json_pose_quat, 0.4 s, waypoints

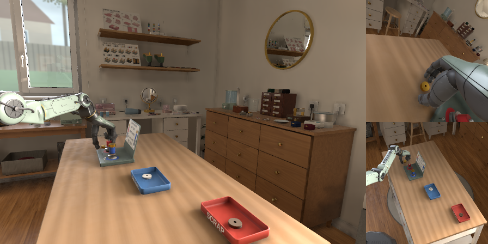R 291 758 20, 0 0 -100, 61 80 0, 51, tips 19 21 149, 30 94 150, 8 88 150, -13 49 79. Base. Camera 698 -331 345, 0 98 -18, 100 0 2
{"arm": {"position": [0.291, 0.758, 0.020], "rotation": [0.001, 0.320, 0.947, -0.001], "gripper": 0.051, "thumb": [0.019, 0.021, 0.149], "index": [0.030, 0.094, 0.150], "middle": [0.008, 0.088, 0.150], "ring": [-0.013, 0.049, 0.079]}, "base": [0.000, 0.000, 0.000]}

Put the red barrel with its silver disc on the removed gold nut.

{"arm": {"position": [0.303, 0.740, 0.059], "rotation": [0.000, 0.318, 0.948, 0.000], "gripper": 0.043, "thumb": [0.020, 0.028, 0.148], "index": [0.031, 0.089, 0.150], "middle": [0.008, 0.085, 0.149], "ring": [-0.013, 0.049, 0.080]}}
